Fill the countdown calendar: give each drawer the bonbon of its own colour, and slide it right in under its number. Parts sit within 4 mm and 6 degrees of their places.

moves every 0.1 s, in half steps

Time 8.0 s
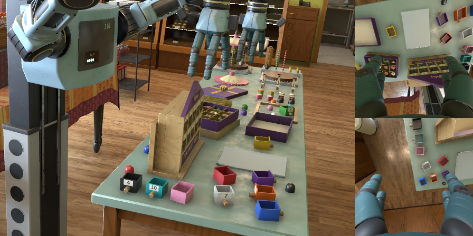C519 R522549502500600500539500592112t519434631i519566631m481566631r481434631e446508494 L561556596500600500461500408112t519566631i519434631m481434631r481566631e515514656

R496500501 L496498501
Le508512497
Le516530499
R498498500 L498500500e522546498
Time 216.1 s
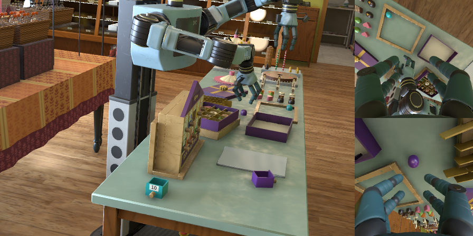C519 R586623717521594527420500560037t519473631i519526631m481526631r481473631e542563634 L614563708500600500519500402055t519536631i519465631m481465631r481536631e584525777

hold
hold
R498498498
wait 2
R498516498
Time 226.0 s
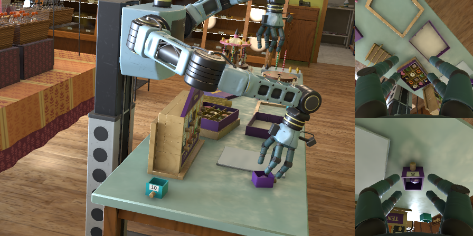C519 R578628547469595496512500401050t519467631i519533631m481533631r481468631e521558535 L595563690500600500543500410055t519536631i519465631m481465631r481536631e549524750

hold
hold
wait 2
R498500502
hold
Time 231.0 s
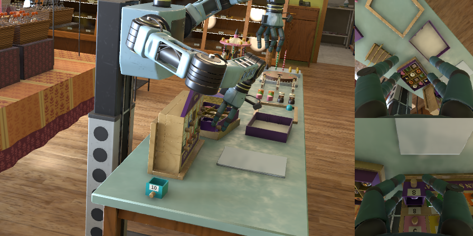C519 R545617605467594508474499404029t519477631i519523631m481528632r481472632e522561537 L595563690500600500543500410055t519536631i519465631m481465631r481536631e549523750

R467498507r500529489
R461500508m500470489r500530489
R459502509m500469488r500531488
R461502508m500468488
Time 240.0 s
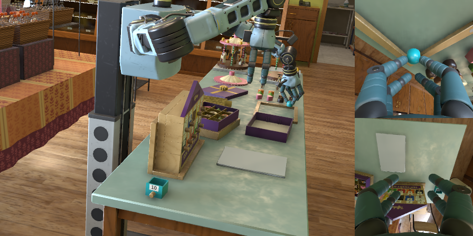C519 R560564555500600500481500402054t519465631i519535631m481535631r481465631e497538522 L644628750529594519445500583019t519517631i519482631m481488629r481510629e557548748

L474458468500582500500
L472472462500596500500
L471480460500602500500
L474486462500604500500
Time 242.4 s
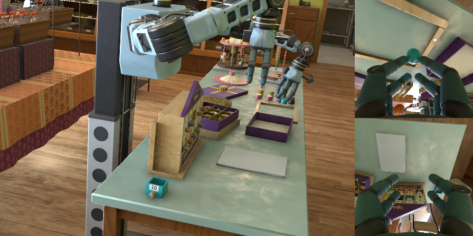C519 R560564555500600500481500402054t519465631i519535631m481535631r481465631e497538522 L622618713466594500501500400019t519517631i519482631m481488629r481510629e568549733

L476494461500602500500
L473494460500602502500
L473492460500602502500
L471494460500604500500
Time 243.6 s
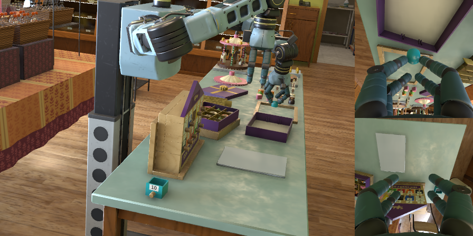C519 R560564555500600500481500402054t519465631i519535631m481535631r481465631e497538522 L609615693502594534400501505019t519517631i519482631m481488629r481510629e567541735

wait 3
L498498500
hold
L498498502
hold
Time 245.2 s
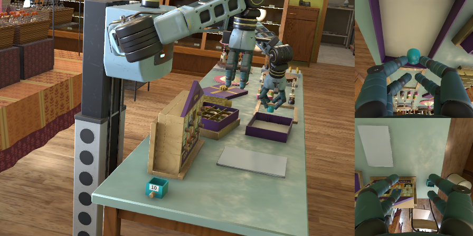C519 R541563535500600500474500404054t519465631i519535631m481535631r481464631e475538508 L600615670505594534401500515019t519517631i519482631m481488629r481510629e560541715

B471445464
B470444464
B471446465
B473450467
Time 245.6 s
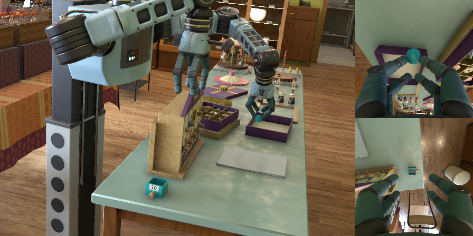C519 R509564509500600500463500407054t519465631i519535631m481535631r481464631e441538489 L582615636509594534403500526019t519517631i519482631m481488629r481510629e548541685

B476456470
B481464476
B486474483
B492485490
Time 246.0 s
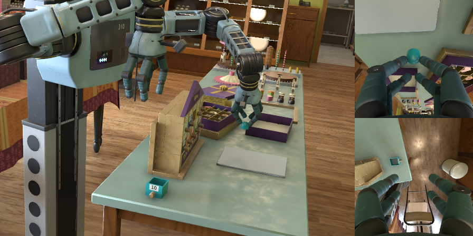C519 R485564493500600501457501410054t519465631i519535631m481535631r481465631e417538478 L568615614512594533406500533019t519517631i519482631m481488629r481510629e538541666

B498493496
B501490500
B502478501
B502465501
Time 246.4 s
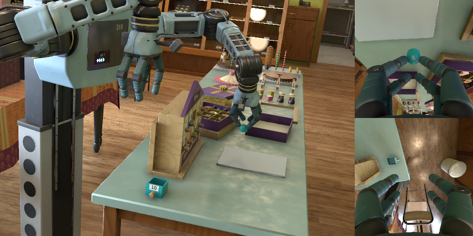C519 R484563490499600500456499410054t519465631i519535631m481535631r481464631e413538474 L567616611511594532406500534019t519517631i519482631m481488629r481510629e535541661

B503454500
B503447500
B503444500
B503445500
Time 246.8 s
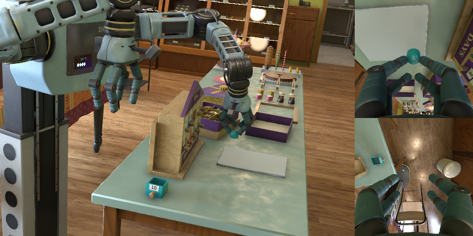C519 R472564468500600501456501410054t519465631i519535631m481535631r481464631e403538454 L555615589512594533406500534019t519517631i519482631m481488629r481510629e526541641

B504449500
B503456500
B502466500
B501479500
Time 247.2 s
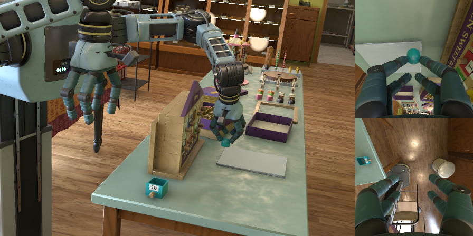C519 R464564450500600501456501410054t519465631i519535631m481535631r481464631e395538436 L547615571512594533406500534019t519517631i519482631m481488629r481510629e517541624

B501491500
hold
hold
hold
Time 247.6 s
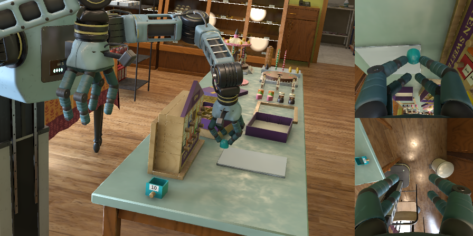C519 R464563450500600500456500410054t519465631i519535631m481535631r481464631e394538434 L547615570511594532406500534019t519517631i519482631m481488629r481510629e516541622

hold
hold
hold
hold
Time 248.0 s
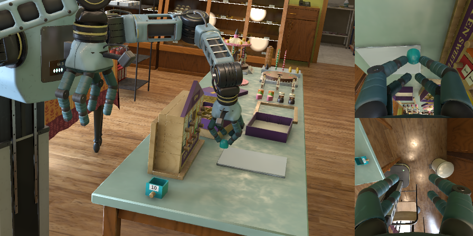C519 R463564449500600500456500410054t519465631i519535631m481535631r481464631e394538434 L546615570512594533406500534019t519517631i519482631m481488629r481510629e516541621

hold
hold
hold
hold
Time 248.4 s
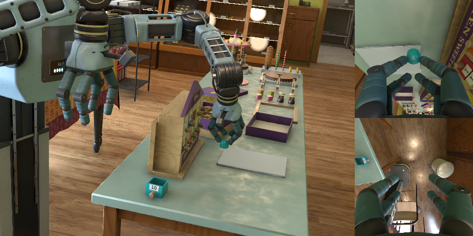C519 R463564449500600500456500410054t519465631i519535631m481535631r481464631e394538434 L546615570512594533406500534019t519517631i519482631m481488629r481510629e516541621

L494500487
L491500467
L481502434
L471504407
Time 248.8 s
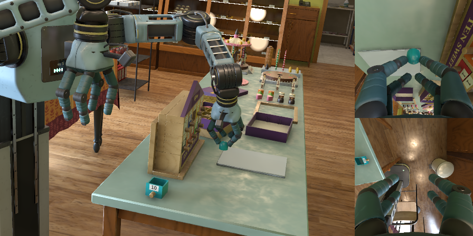C519 R463563449500600500456500410054t519465631i519535631m481535631r481464631e394538434 L545615565511594533406500534019t519517631i519482631m481488629r481510629e517541617

L456506392
L446508389
L432506395
L422508405
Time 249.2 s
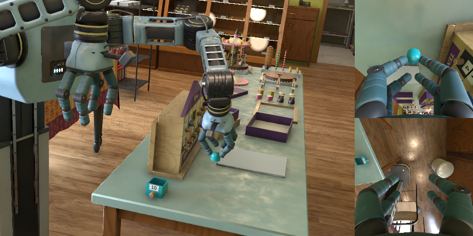C519 R463564449500600500456500410054t519465631i519535631m481535631r481464631e394538434 L537617545512594533406500534019t519517631i519482631m481488629r481510629e518543600

L407506416
L397508426
L387508439498500500500e484502436
Re502502500 L385506452
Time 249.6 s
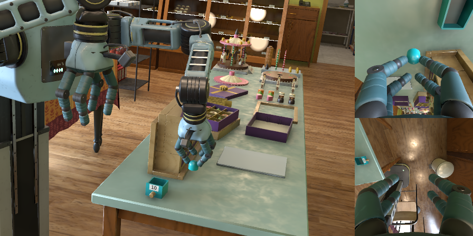C519 R463564449500600500456500410054t519465631i519535631m481535631r481464631e394538434 L519618531512594533406500534019t519517631i519482631m481488629r481510629e516545587

L391506465
L402504473
L426504484
L452502492
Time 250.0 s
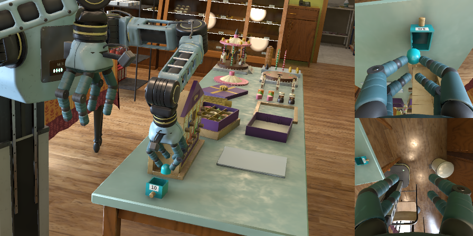C519 R463564449500600500456500410054t519465631i519535631m481535631r481464631e394538434 L502619525512594533406500534019t519517631i519482631m481488629r481510629e513544578

L475500498
hold
hold
hold
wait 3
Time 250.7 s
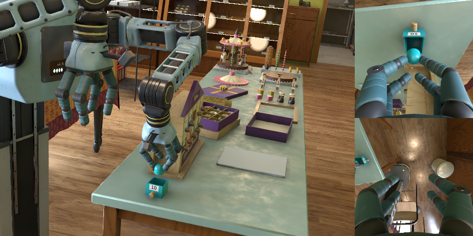C519 R463564449500600500456500410054t519465631i519535631m481535631r481464631e394538434 L499619525512594533406500533019t519517631i519482631m481488629r481510629e513545577

L501500504
hold
hold
L498500502
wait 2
L498510502
L496522503
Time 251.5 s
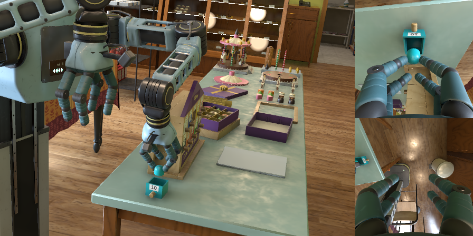C519 R463564449500600500456500410054t519465631i519535631m481535631r481464631e394538434 L499621525512594533406500533019t519517631i519482631m481488629r481510629e513545577

L496534503
L496538503
L498534502
L498526502498500500500t500497499i500506498
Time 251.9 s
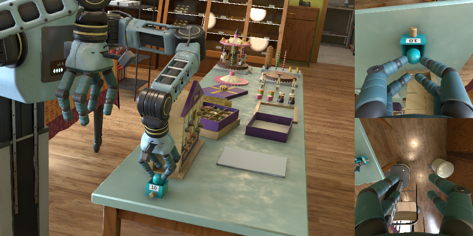C519 R463564449500600500456500410054t519465631i519535631m481535631r481464631e394538434 L498627525511594533406500533019t519517631i519482631m481488629r481510629e512548576

L500516502t500499500i500502500
Lt500501500i500499500m500499500r500501500
Lt500503500i500497500m500496500r500504500
L498500502t500505499i500495499m500494500r500506500
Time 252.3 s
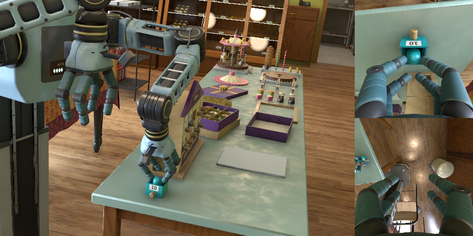C519 R463564449500600500456500410054t519465631i519535631m481535631r481464631e394538434 L499628524511594532406500533023t519519631i519480631m481486629r481511629e512549576

Lt500516500i500484500m500483502r500520502
L498498502t500513500i500488500m500483502r500519502
L498494502r500516501
L498488500m500492500r500509500
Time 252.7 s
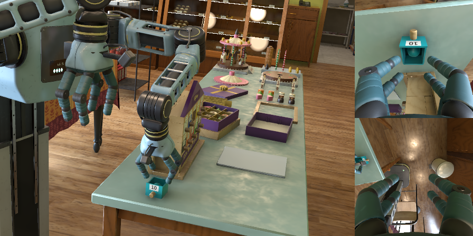C519 R463564449500600500456500410054t519465631i519535631m481535631r481464631e394538434 L498628524511594532406500533048t519532631i519468631m481470631r481530631e512549576

L494488489496500501500m500496500
L490490475492500503500
L486500466490500504500
L484508464492500503500
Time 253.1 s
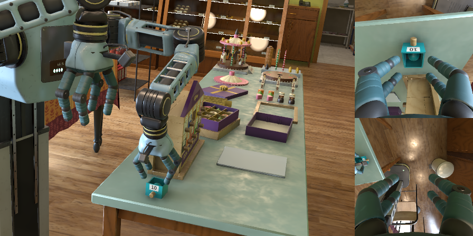C519 R463564449500600500456500410054t519465631i519535631m481535631r481464631e394538434 L497627520510595528406500533049t519533631i519467631m481468631r481532631e511549574

L488508476494500501500
hold
hold
hold
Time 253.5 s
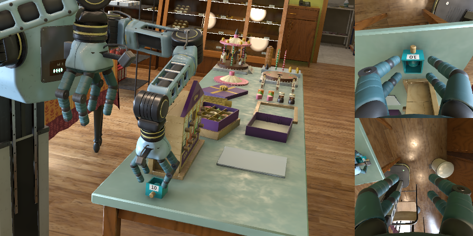C519 R463564449500600500456500410054t519465631i519535631m481535631r481464631e394538434 L496628517510596527406500533049t519533631i519467631m481468631r481533631e510550572

hold
L494514489
L490528475
L489538471
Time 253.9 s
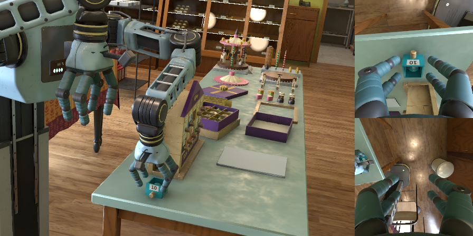C519 R463564449500600500456500410054t519465631i519535631m481535631r481464631e394538434 L495631514509596527406500533049t519533631i519467631m481468631r481533631e509552570

L491538479t500495500i500505500m500505500r500495500
L494528489
L498516498t500495500i500505500r500495500
Lt500495500i500505500m500499500r500501500
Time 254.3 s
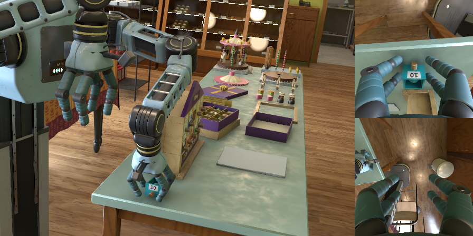C519 R463564449500600500456500410054t519465631i519535631m481535631r481464631e394538434 L494636512510596527406500533040t519528631i519472631m481470631r481530631e506555567

Lt500495500i500505500m500499500r500501500
Lt500498499i500504499m500505499r500495499
Lt500491497i500515495m500518496r500482496
Lt500484494i500526489m500530490r500469490
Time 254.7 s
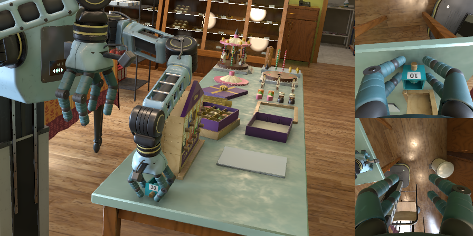C519 R463564449500600500456500410054t519465631i519535631m481535631r481464631e394538434 L494636512510596527406500533024t519521629i519481629m481471631r481529631e506555567

L498498502500500500500t500482493i500528487m500534487r500466487
L498490502506500499500t500490496i500516493m500530489r500470489
L498478502510500496500t500512505i500482507m500505500r500495500
L503458504508498499500i500479509m500506500r500494500
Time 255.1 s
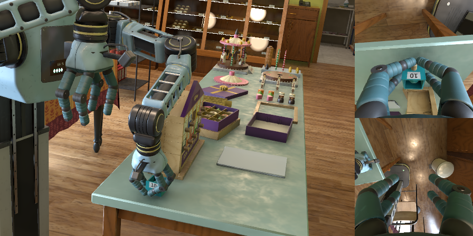C519 R463564449500600500456500410054t519465631i519535631m481535631r481464631e394538434 L494634512511595530406500533008t519515628i519491626m481471631r481529631e506555566

L509444509502494502500m500508500r500493500
L538444524498480502500m500510499r500491499
L570450541496466503500m500511499r500489499
L597458559498450502500m500512498r500488498
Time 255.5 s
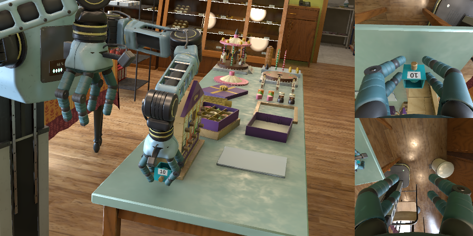C519 R463564449500600501456500410054t519465631i519535631m481535631r481464631e394538434 L502624516505595530402499520029t519523631i519477631m481471632r481529632e509550571

L612462569500438502500m500513498r500487498
L617464572500430500500r500486497
L615464574502424500500m500515497r500485497
L610464579502422500500m500516497r500484497
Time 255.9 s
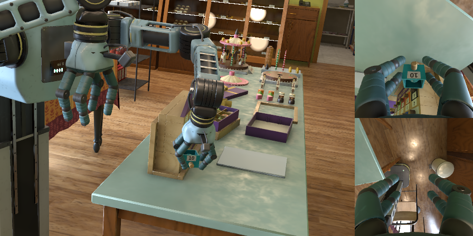C519 R463564449500600500456500410054t519465631i519535631m481535631r481464631e394538434 L522618528491595529403498477030t519523631i519477631m481471632r481529632e515548585

L603464587502420500500m500517496r500483496
L593464596500420500500m500518496r500482496
L580464607500420500500m500518495r500481495
L562464620500420500500m500519495r500480495
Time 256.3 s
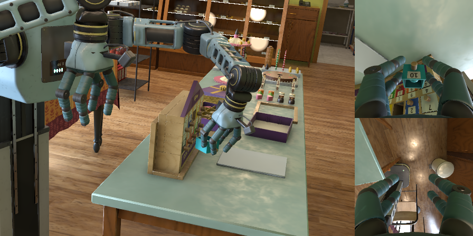C519 R463564449500600501456500410054t519465631i519535631m481535631r481464631e394538434 L538612545478595521425497434030t519523631i519477631m481472632r481529632e518546600

L545464628502422500500m500520494r500479494
L528464633502428500500m500521494r500478494
L515466631502436500500m500522493r500477493
L501470617502448502500m500523493r500476493
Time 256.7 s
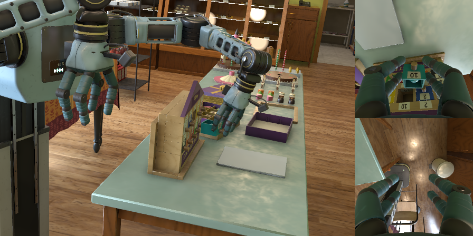C519 R463563449500600500456500410054t519465631i519535631m481535631r481464631e394538434 L543606568471595510460498408030t519523631i519477631m481472632r481529632e516544622

L489478595505462503500m500523492r500475492
L478486562505476503500m500524492
L473494533505488503500m500525491r500474491
L478498512m500526491r500473490
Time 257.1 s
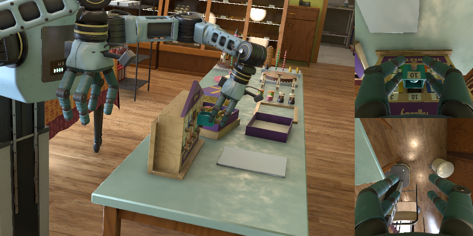C519 R463563449500600500456500410054t519465631i519535631m481535631r481464631e394538434 L540604578468594507474499403030t519523631i519477631m481472632r481528632e512544635

L488498504502498502500r500472490
Lm500527490r500472489
L498500500m500528489r500471489
Lm500529489r500470489
Lm500530488r500470488
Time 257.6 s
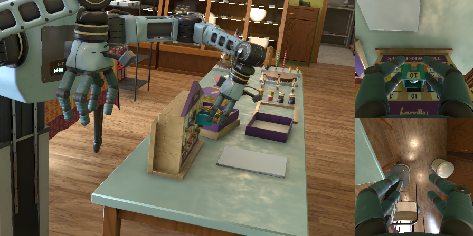C519 R463563449500600500456500410054t519465631i519535631m481535631r481464631e394538434 L539604578468594508475499403030t519523631i519477631m481472632r481528632e511544635

Lm500531488r500469488
hold
L496498499m500532487r500468487
Lm500533487r500467487
Lm500534486r500466486
Lm500535486
Lm500535485r500465485
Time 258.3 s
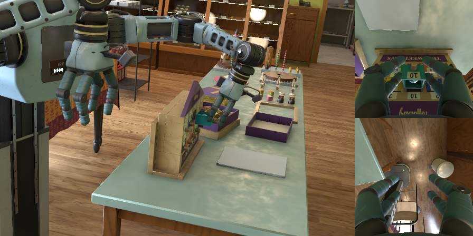C519 R463563449500600500456500410054t519465631i519535631m481535631r481464631e394538434 L539604578468594508475499403030t519523631i519477631m481472632r481527632e511544635

Lm500536485
L496498501m500537484r500464484
L492498501502498502500r500463483
L485498505503496504500m500538483
L477498506m500539482r500462482e495496509
L467498509m500540482e491496518
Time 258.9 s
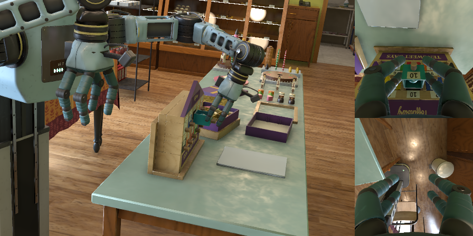C519 R463563449500600500456500410054t519465631i519535631m481535631r481464631e394538434 L537604578466594509476500403030t519523631i519477631m481472632r481527632e511544636

L459498511r500461482e487496522
L458498513m500541481
L461498510m500542481r500460481
L471500509t500513500i500487500m500531487r500471487
